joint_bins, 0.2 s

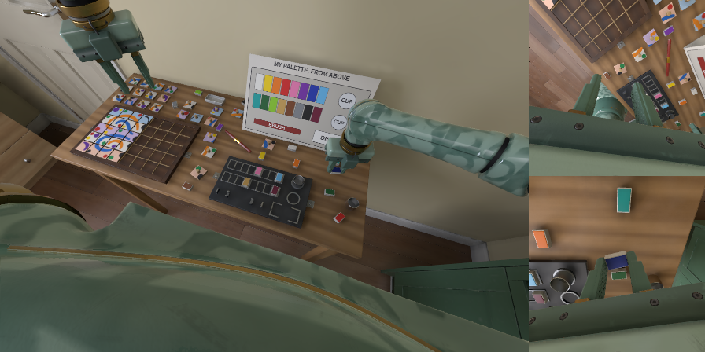R joints 79 24 -98 88 100 -90 81, 472 -97 66, 1 0 -100, 24 -97 1, 29. L joints 118 79 -104 112 -123 119 -147, 392 410 297, -1 0 -100, 65 -76 0, 44. Torso joints 366. Base. Camera 117 20 583, 44 15 -88, 31 -95 0

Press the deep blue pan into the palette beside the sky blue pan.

127 111 129 126 130 122 93 1 128 128 128 128 128 128 128 101 128 128 128 128
